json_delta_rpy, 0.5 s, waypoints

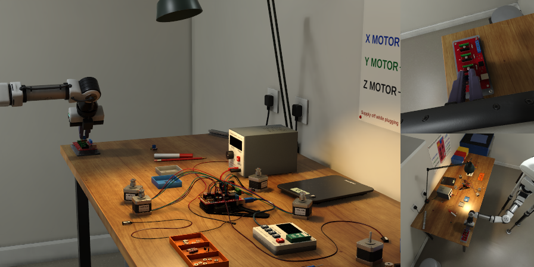R 946 -56 67, 49 40 -78, 63 -78 0, 8. Base. Camera -990 -1171 548, 92 33 -21, 34 -94 0

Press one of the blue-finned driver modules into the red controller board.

{"arm": {"position": {"x": 1.0, "y": -3.0, "z": -12.8}, "grip": 0.00}, "base": {"forward": -0.1, "left": -0.1, "turn_left": 0.0}}
